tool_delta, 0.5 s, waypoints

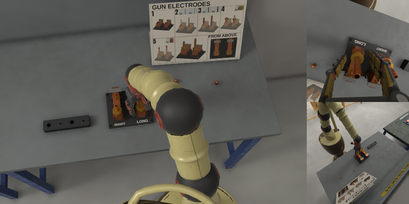R -57 1319 538, 0 100 0, -88 0 -47, 70. Camera 1428, 0 92 39, 100 0 0

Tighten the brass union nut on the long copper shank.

R499499500500500504460
